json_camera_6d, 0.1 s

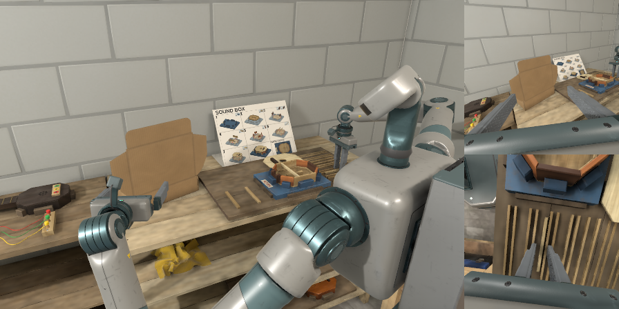R 500 61 1532, 1 91 41, -39 -38 84, 28. L -251 90 895, 2 -25 97, 100 -3 -3, 128. Base. Camera 737, -2 -91 -41
{"right": {"position": [0.500, 0.061, 1.532], "rotation": [-0.919, 0.173, -0.355, -0.394, -0.377, 0.838], "gripper": 0.028}, "left": {"position": [-0.251, 0.090, 0.895], "rotation": [-0.039, -0.968, -0.250, 0.999, -0.034, -0.026], "gripper": 0.128}, "base": [0.000, 0.000, 0.000]}

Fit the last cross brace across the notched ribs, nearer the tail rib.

{"right": {"position": [0.499, 0.060, 1.532], "rotation": [-0.919, 0.173, -0.355, -0.394, -0.377, 0.838], "gripper": 0.000}, "left": {"position": [-0.251, 0.090, 0.895], "rotation": [-0.040, -0.968, -0.249, 0.999, -0.034, -0.026], "gripper": 0.128}, "base": [0.000, 0.000, 0.000]}
